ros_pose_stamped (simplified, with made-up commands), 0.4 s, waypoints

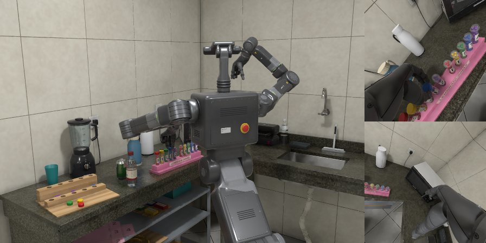R 392 -330 539, 0 0 -100, 100 0 0, 96, tips 15 -12 123, 21 106 124, 4 106 125, -13 107 122, -28 104 102. L 465 92 129, 0 0 -100, -100 -9 0, 19, tips 15 -30 124, 24 -63 125, 6 -64 125, -10 -43 56, -22 -41 51. Base. Camera -1383 804 681, 90 -39 -19, -40 -92 -1
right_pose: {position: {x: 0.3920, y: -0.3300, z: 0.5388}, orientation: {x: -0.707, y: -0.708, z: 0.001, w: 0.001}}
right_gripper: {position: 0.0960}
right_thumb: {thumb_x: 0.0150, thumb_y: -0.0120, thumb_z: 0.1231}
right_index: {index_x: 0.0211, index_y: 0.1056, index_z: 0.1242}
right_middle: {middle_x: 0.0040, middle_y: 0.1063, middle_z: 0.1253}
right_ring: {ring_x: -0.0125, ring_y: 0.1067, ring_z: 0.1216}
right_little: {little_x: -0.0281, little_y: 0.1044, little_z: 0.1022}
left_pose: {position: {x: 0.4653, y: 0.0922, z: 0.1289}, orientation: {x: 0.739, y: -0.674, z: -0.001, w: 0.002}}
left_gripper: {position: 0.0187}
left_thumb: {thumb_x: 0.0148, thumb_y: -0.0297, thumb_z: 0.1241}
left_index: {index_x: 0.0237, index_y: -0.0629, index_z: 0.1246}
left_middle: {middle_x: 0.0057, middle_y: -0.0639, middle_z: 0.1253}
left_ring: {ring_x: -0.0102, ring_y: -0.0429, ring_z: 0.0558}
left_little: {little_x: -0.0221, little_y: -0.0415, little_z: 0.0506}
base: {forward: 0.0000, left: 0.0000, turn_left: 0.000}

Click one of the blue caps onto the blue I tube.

right_pose: {position: {x: 0.3922, y: -0.3299, z: 0.5388}, orientation: {x: -0.707, y: -0.708, z: 0.001, w: 0.001}}
left_pose: {position: {x: 0.4648, y: 0.0927, z: 0.1280}, orientation: {x: 0.739, y: -0.674, z: 0.003, w: -0.002}}
left_gripper: {position: 0.0175}
left_thumb: {thumb_x: 0.0153, thumb_y: -0.0291, thumb_z: 0.1241}
left_index: {index_x: 0.0237, index_y: -0.0630, index_z: 0.1246}
left_middle: {middle_x: 0.0057, middle_y: -0.0640, middle_z: 0.1253}
left_ring: {ring_x: -0.0102, ring_y: -0.0428, ring_z: 0.0559}
left_little: {little_x: -0.0215, little_y: -0.0415, little_z: 0.0510}
base: {forward: -0.0001, left: 0.0001, turn_left: 0.000}
